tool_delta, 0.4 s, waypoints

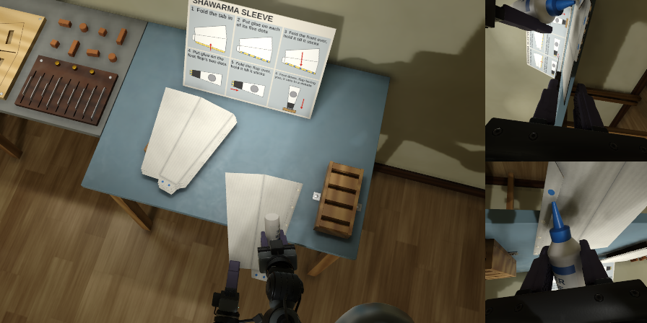R 78 1257 249, -6 70 71, -100 0 -9, 39. L -27 1311 178, 13 0 99, 0 100 0, 26. Base. Camera 2091, 0 94 35, 100 0 0

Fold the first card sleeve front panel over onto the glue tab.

R506500500500500500462 L500500500 B500500500
